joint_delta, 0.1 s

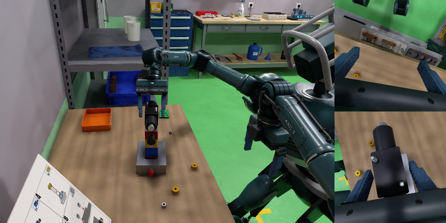R joints 114 49 -97 81 -53 77 -42, 539 -196 213, 15 55 -82, 96 -27 0, 68. L joints 104 32 -68 124 118 -106 98, 290 94 188, 0 0 -100, 0 100 0, 110. Torso joints 252. Base. Camera 734 556 646, -28 -83 -48, -95 30 3

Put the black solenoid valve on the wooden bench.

R500500500500500500500460 B500500500
